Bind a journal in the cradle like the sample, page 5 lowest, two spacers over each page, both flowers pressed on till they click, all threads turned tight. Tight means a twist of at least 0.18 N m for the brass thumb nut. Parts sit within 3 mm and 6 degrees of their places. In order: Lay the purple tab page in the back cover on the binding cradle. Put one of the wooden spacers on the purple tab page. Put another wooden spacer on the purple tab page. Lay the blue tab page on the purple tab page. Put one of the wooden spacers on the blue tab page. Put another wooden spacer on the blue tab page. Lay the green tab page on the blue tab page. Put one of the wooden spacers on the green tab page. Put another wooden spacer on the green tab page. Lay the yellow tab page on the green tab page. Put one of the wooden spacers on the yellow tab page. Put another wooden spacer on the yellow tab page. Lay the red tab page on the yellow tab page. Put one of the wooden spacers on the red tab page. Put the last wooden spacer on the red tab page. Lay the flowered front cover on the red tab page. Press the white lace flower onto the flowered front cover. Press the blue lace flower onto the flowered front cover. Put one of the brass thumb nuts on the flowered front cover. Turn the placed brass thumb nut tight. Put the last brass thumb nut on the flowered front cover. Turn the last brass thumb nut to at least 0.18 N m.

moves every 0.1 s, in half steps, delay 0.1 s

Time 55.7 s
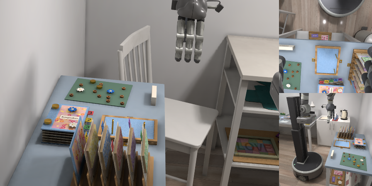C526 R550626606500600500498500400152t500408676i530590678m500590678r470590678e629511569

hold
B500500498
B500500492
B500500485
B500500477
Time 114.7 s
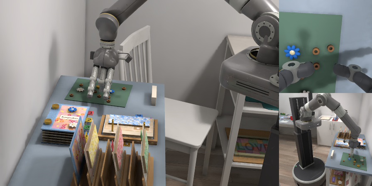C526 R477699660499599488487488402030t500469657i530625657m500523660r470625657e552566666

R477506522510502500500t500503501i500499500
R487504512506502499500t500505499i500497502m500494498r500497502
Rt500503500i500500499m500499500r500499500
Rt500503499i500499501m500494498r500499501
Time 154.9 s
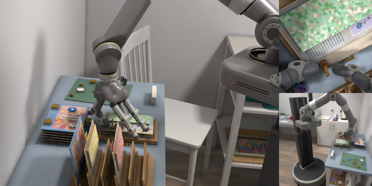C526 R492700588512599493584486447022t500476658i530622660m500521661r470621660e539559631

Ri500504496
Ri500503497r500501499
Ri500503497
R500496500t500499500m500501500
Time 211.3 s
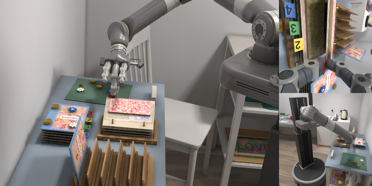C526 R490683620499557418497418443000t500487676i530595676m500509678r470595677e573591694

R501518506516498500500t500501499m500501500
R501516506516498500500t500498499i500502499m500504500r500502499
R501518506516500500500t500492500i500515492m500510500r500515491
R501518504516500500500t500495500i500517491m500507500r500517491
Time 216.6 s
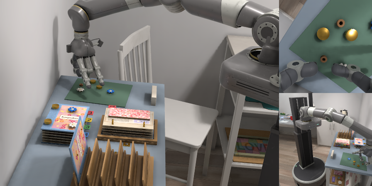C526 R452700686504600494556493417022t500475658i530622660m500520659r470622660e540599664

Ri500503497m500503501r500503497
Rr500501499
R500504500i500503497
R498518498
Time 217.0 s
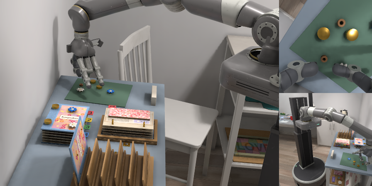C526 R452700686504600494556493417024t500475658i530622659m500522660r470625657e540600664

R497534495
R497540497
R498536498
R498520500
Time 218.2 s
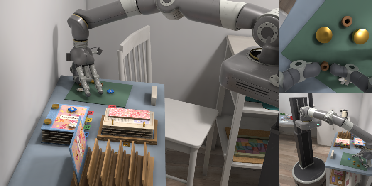C526 R452709685504600494556493417015t500479657i530621660m500517660r470625657e538607662

Rt500499500m500499500
Rt500500499i500503498m500498498r500498502
Rt500501498i500498501m500496497r500494505
Rt500502499i500495504r500493506
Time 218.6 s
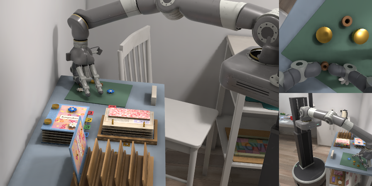C526 R452709685504600494556493417011t500480657i530622660m500515659r470624658e538607662

Rt500503499i500492506m500496499r500492506
Ri500492506m500497500r500492506
Ri500492506r500492506
R500500500i500492505r500492505
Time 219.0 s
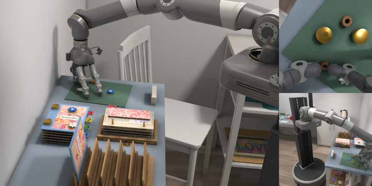C526 R452709685504600494556493417010t500481657i530615665m500514659r470615664e538607662

R500488500i500492505r500492505
R501472496
R508450483500498500500t500503499i500495503m500496498r500493504
R516440465i500496502
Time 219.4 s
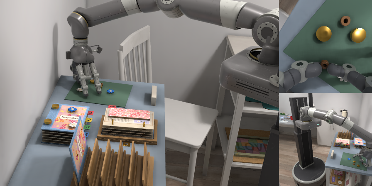C526 R452705684504600494556493417009t500481657i530605671m500513660r470606671e539599663

R525452440500494500500i500496502e525416518
R536476420500492498500r500497501
R539486404498490498500i500498501
R544484395498490500500
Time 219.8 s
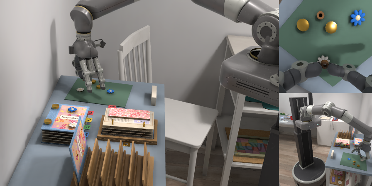C526 R458696670504600495560494420009t500481657i530601673m500513660r470600674e544582665

R547484389498490500500
R549484388498488498500
R547484388498488498500
R547484388500490500500e508456475
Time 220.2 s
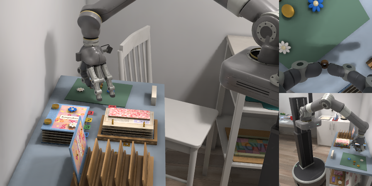C526 R469693645504600495566493426009t500481657i530600674m500513660r470600674e547567660

R547484389500490500500
R547484389498488498500
R547484389498488498500
R547486389498488500500
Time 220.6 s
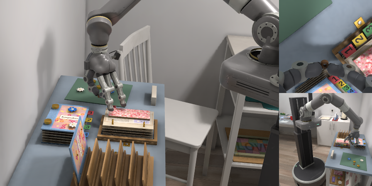C526 R479689620505600496572494431009t500481657i530600674m500513660r470600674e548559653

R547484389498488500500
R544486393498490498500
R538488410500492498500
R529490433500494500500
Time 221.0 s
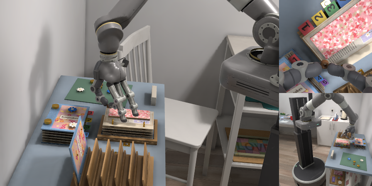C526 R489686596505600496578493438009t500481657i530600674m500513660r470600674e547553642

R517492461498496500500
R507498487
hold
R500500500
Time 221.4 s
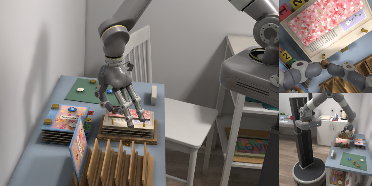C526 R493685589506600496579493439009t500481657i530600674m500513660r470600674e547552640

hold
hold
R496518499
R495534497
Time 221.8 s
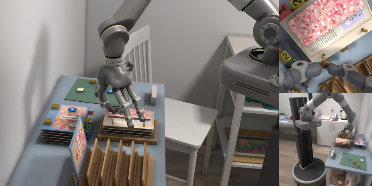C526 R492686589506600496579493439009t500481657i530600674m500513660r470600674e546553640

R497534497
R498526500
R500524500
R500526500m500497499
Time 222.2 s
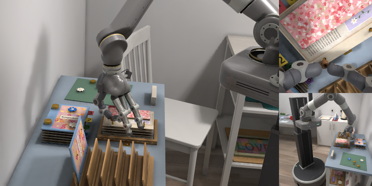C526 R492693588506600496579493439008t500482657i530600674m500513660r470600674e543558639

R500518500t500501500m500499500
Rt500499500m500501500
Rt500497500m500503500
Rt500496500m500504500
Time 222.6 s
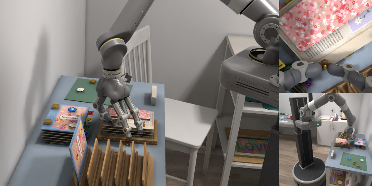C526 R492695588506600496579493439009t500482657i530600674m500513660r470600674e542559639

Rt500495500i500510494m500507500r500510494
Ri500516490m500506500r500515491
Ri500516490r500516490
Ri500514490r500512492
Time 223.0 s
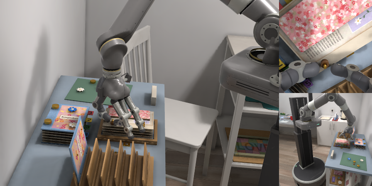C526 R492695588506600496579493439021t500477657i530614666m500521660r470612666e542559639

Rt500499501i500510492r500510493
Ri500507494r500508494
Rt500500501r500506495
Ri500502498
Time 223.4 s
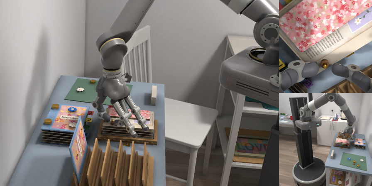C526 R492695588506600496579493439022t500476658i530623658m500521660r470623658e542559639

hold
Ri500501499
R500496500t500499500m500501500
R500476500
R501458506
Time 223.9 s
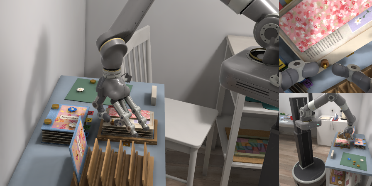C526 R492695588506600496579493439022t500476658i530624657m500521660r470625657e542559639

R496454538500502502500
R488462573497506503500e535480553
R482486599495510503500
R482510611495510505500
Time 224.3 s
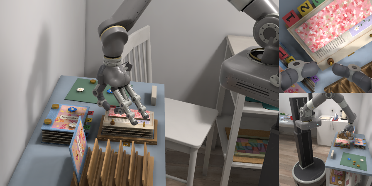C526 R490686596504600495578494438024t500475658i530624657m500522660r470625657e548553645

R479520612495510505500
R481518615495512505500
R481518617495512505500
R481518615495510505500
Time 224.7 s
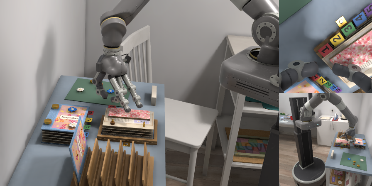C526 R486689621500600490573494432024t500475658i530624657m500522660r470625657e554556660

R479518612495510505500
R481518613496510507500
R481520615496510507500
R481518615497512505500
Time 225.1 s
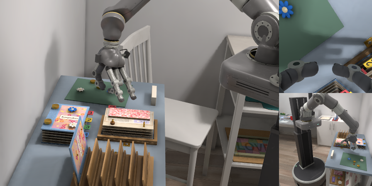C526 R481694650494599486567494426024t500475658i530624657m500522660r470625657e562565676

R481518613495512505500
R481518613494510507500
R482518611496510507500
R482516602497510505500
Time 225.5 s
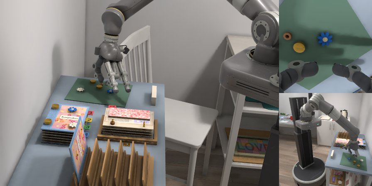C526 R476698675489598483561493421024t500475658i530624657m500522660r470625657e566576685

R485512577497508503500
R491508551499506504500
R497504524
hold
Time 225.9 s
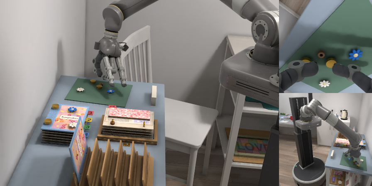C526 R474700690486597481557492418024t500475658i530624657m500522660r470625657e567582688

hold
R500500500
hold
R498508498500502500500
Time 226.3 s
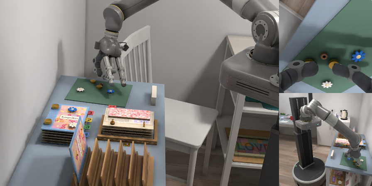C526 R474700691485597482557493418024t500475658i530624657m500522660r470625657e567582689

R497526495500508500500
R497538495500510500500
R498540498
R500528500
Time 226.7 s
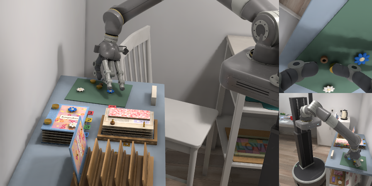C526 R473705690484597482553493415024t500475658i530624657m500522660r470625657e566585688

R500514500
R500502500
hold
Rt500505500m500495500
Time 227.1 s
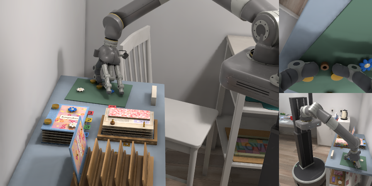C526 R473709690484597482552493415023t500476657i530624657m500522660r470625657e565587689

hold
Rm500495500
Rt500503500m500495500
Rt500503501m500495500
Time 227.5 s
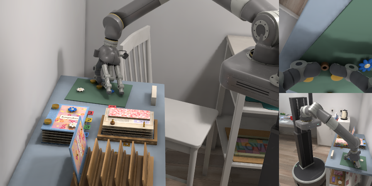C526 R473709690484597482553493415013t500480657i530624657m500517660r470625657e565587689

Rm500495500
Rt500499500m500499500
Rt500500499i500497503m500497498r500497503
Rt500501498i500493506m500496497r500493506
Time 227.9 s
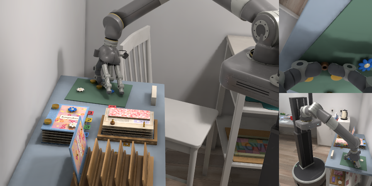C526 R473709690484597482552493415011t500481658i530624657m500514660r470625657e565587689

Rt500503499m500495498
Ri500492506m500496499r500492506
Rt500502500i500492506m500498500r500492506
Ri500492506r500493505
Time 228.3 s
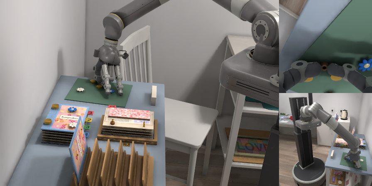C526 R473709690484597482553493415010t500481658i530616664m500514660r470615664e565587689

Rt500502499i500492505m500497499r500493504
Rt500503499m500496499r500495503
R498494502i500492505m500495498r500494504
R498482502i500492505r500494504
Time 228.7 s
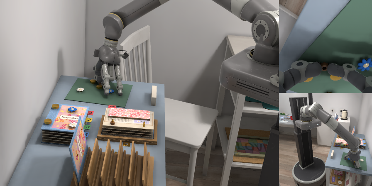C526 R473708690485597482553492415009t500481658i530612667m500513660r470608669e565587688

R503464495502498500500t500504498i500492505r500493504
R511444480502496500500t500503498i500493504m500496498r500496502e518456500
R521444451500488500500t500503499i500498501m500497499r500501499
R538464420500480500500i500502499r500505497
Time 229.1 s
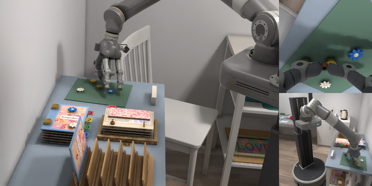C526 R475698685485597482556494418009t500481658i530603672m500513660r470602673e569578688

R547482400502476502500i500505497r500506497
R548486394502472502500t500502499i500505497r500505497
R547486396500472500500
R547486396500474500500
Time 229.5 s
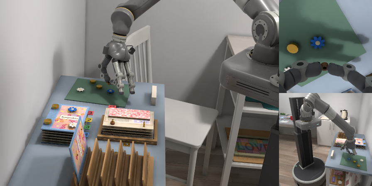C526 R486694662487597481572496431009t500481658i530608669m500514661r470608669e572566685

R550486394500474500500
R550486394500472500500
R548486394500472500500i500502499r500501499
R548486394500474500500
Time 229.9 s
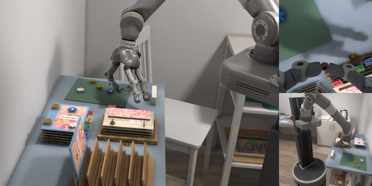C526 R497691638490597479585497447009t500481658i530609668m500514661r470609669e572557678

R548486394500474502500
R547486396500472502500
R550486394500472500500
R550486394500474500500
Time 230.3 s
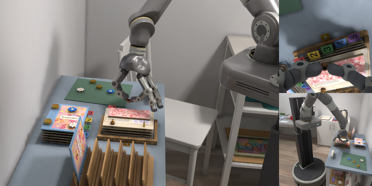C526 R508688614493597478594499466009t500481658i530611668m500514661r470610668e568549669

R547486398500474500500
R544488403500476500500
R538490418500480500500
R527492440500484500500
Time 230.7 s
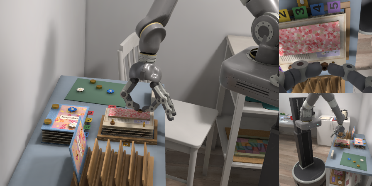C526 R518686593497598478599500483009t500481658i530611668m500514661r470610668e564544658

R516496467498490500500
R507498487
hold
hold
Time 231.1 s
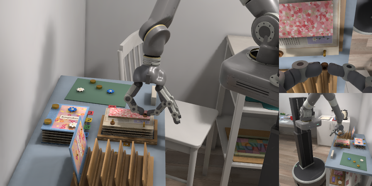C526 R520685588498597478599500488009t500481658i530611668m500514661r470610668e563544656

hold
R499518504
R499534506
R500534502
